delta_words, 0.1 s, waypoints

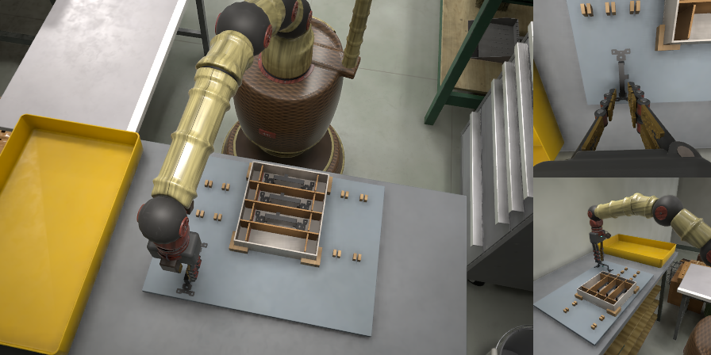R -175 1031 316, -1 100 0, 98 1 -19, 24. Base. Camera 1935, 0 88 47, 100 0 0

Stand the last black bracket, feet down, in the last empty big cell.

R right 1 down 18 tipaway 0 close 24 B500500500
